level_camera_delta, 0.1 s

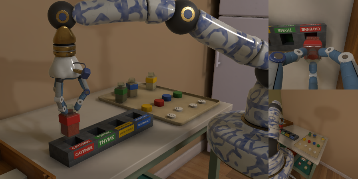R -187 289 772, -1 100 2, -96 0 -28, 29, tips 0 -23 146, 18 10 146, -21 12 147. Base. Camera 444, 0 29 96, 100 0 0

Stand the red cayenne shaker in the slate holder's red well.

R499505499499499500485t500508497i491495496m512493494 B500500500
